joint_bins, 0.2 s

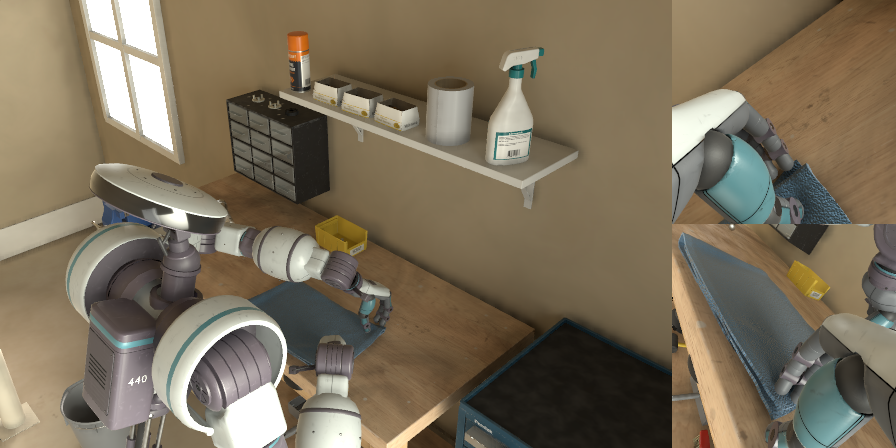R joints 16 21 -26 139 26 -75 -4, 457 0 30, 17 16 -97, 68 69 23, 32, tips 21 32 153, 30 84 155, 6 84 155. L joints 83 40 -82 112 35 -79 75, 679 65 37, -3 0 -100, -100 0 3, 32, tips 21 -31 153, 30 -84 155, 6 -84 154. Torso joints 515. Camera -391 -1009 1255, 57 65 -50, 74 -67 -3

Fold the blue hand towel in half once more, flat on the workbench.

127 128 128 127 128 130 127 68 128 128 128 128 128 128 128 128 128 127 128 128 127 127 129 128 69 128 128 128 128 128 128 128 128 128 128
